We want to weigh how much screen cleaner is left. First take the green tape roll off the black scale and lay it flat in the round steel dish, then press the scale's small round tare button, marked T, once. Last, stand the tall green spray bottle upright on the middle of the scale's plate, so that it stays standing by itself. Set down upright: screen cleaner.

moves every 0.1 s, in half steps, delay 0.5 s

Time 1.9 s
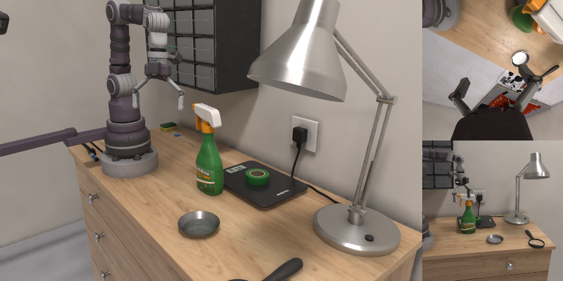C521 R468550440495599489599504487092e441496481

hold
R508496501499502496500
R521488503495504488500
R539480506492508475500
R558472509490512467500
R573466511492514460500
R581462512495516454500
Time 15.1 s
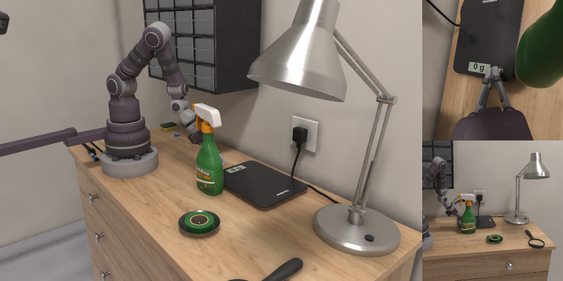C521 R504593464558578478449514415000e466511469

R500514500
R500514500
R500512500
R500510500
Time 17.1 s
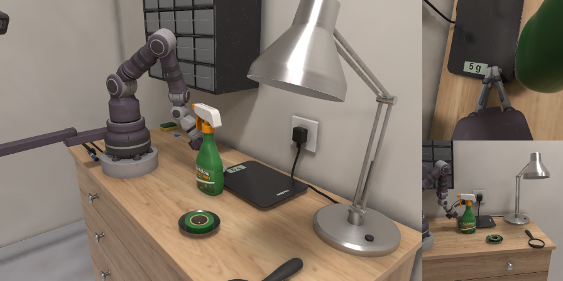C521 R504598464558578477449514415000e469515468

hold
hold
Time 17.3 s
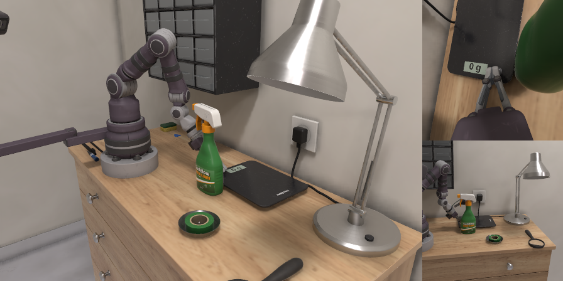C521 R504597464558578477449514415000e469514468

hold
hold
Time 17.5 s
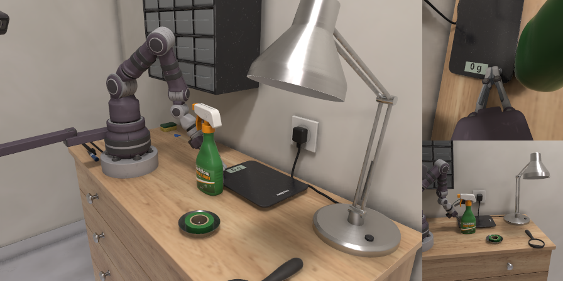C521 R504595464558578477449514415000e467512469

R499484508504496502500
R497468518508494503500
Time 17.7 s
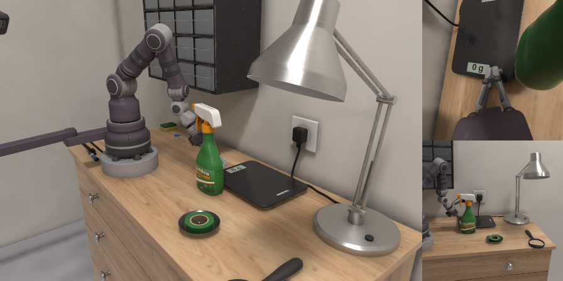C521 R504594464558578477449514415000e466511469

R489462533515490511500
R478464545520488520500
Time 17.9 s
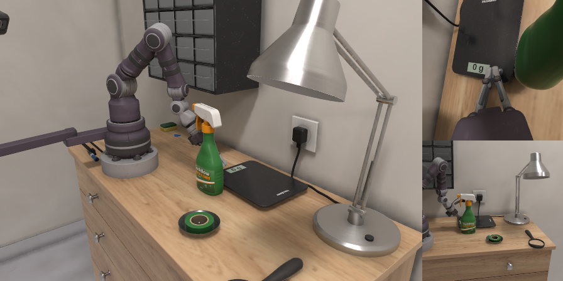C521 R504594464558578477449514415000e466511469

R464462547523488530500
R452454539522490534500
R440440523513496536500
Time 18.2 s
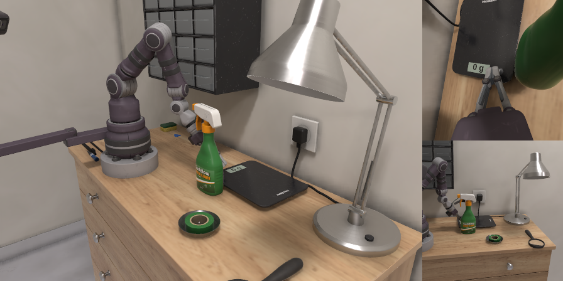C521 R504592465558579480450515415000e464509470

R431424506506502534510
R429412488495512528500
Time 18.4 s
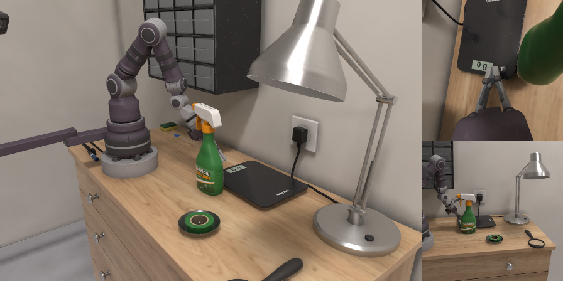C521 R503589467556581484451517414000e460505471

R432404474486522520534
R443406467478530508500
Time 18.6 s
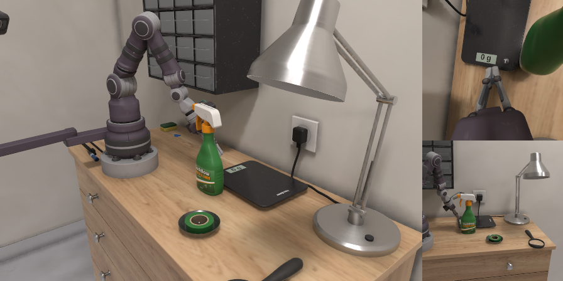C521 R500586471549587491452518414000e455501474

R456408464475532498540
R473416463473532487539
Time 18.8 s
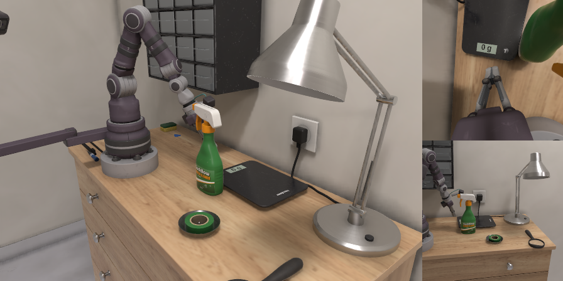C521 R494579473538592495451515414000e448498480

R493420458472530479540
R517422449475526477532
